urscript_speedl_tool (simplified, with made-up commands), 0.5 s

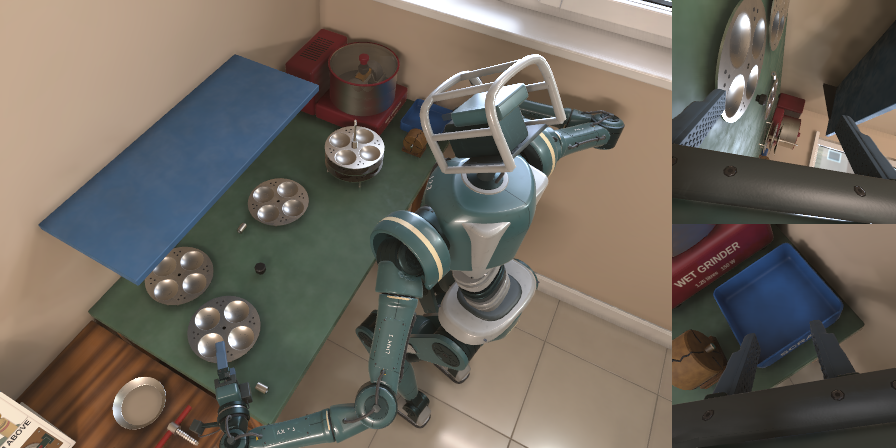R 387 1141 1305, -45 70 56, 80 2 60, 51. L -262 1148 449, -27 15 95, -5 -99 15, 110. Base. Camera 1242, 0 80 60, 100 0 0

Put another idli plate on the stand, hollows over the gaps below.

right: speedl(in_tool([0.000, 0.000, 0.000, 0.00, 0.00, 0.00]), a=5)
right: rq_move(137)
left: speedl(in_tool([0.004, -0.051, 0.040, 0.00, -0.01, 0.02]), a=5)
left: rq_move(0)
set_base([0.000, 0.000, 0.000])
